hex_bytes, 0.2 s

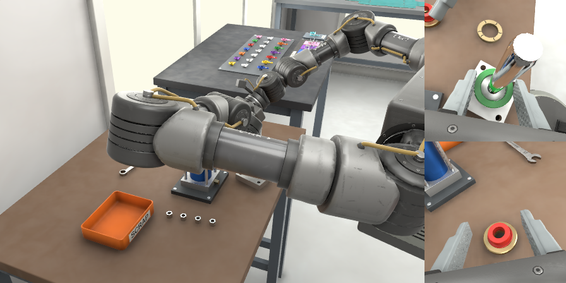R 35 617 1042, -70 50 -52, -60 0 80, 64. L 115 588 874, 26 74 62, 92 0 -39, 48. Base. Camera 658, 0 53 85, 100 0 0

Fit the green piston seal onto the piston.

8008008008008008006AA7C87FE848800800800B14800800800
